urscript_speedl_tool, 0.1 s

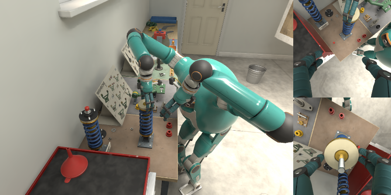R -1 593 776, 0 100 0, 35 0 -94, 86, tips 0 -54 146, 12 49 147, -12 49 147. L 116 484 585, -25 93 28, 75 0 66, 100, tips 0 60 145, 12 -57 147, -12 -57 147. Base. Camera 895, 0 58 81, 100 0 0

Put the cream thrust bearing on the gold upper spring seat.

speedl(in_tool([-0.001, -0.001, -0.180, 0.00, 0.00, 0.00]), a=5) # right
rq_move(58) # right
set_thumb([0.000, 0.011, 0.000]) # right
set_index([0.000, 0.000, 0.000]) # right
set_middle([0.000, 0.000, 0.000]) # right
speedl(in_tool([0.000, 0.000, 0.000, 0.00, 0.00, 0.00]), a=5) # left
rq_move(52) # left
set_thumb([0.000, 0.000, 0.000]) # left
set_index([0.000, 0.000, 0.000]) # left
set_middle([0.000, 0.000, 0.000]) # left
set_base([0.000, 0.000, 0.00])
